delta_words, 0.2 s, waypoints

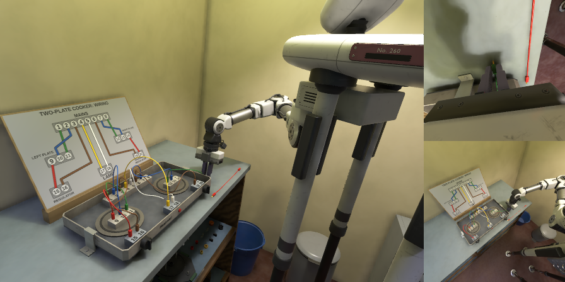R 20 510 919, -8 99 -15, 88 0 -47, 11. Base. Camera 539, 3 35 94, 100 -9 0

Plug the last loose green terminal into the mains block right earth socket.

R right 0 close 11 B500500500
